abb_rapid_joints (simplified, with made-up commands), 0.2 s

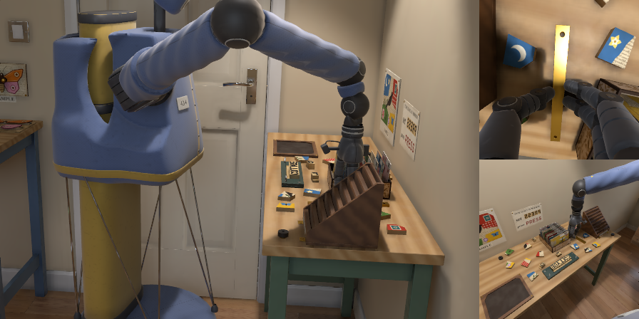R joints 123 39 -125 112 -69 18 49, 720 -242 847, 0 0 -100, -33 94 0, 13, tips 0 -19 176, 15 17 178, -15 17 178. Torso joints 510. Base. Camera 824 -1874 1414, -24 93 -28, 97 26 3
MoveAbsJ [122.5,39.0,-125.4,111.8,-68.5,17.8,49.3], v10, fine, tool0;
g_MoveTo 13.4;
Set_thumb [0.0,-18.7,176.3];
Set_index [15.2,17.2,177.9];
Set_middle [-15.2,17.2,178.0];
Set_torso [510.2];
Set_base [0.0,0.0,0.0];

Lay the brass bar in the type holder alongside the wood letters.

g_MoveTo 8.1;
Set_thumb [0.0,-14.7,176.3];
Set_index [15.2,12.2,177.9];
Set_middle [-15.2,12.2,178.0];
